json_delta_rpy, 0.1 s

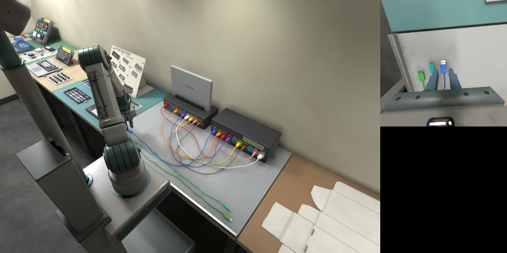R 330 384 37, 0 -1 -100, 100 -1 0, 25. Base. Camera -180 -532 890, 58 49 -66, 64 -77 -1

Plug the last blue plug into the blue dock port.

{"arm": {"position": {"x": -0.1, "y": -0.2, "z": -7.0}}}
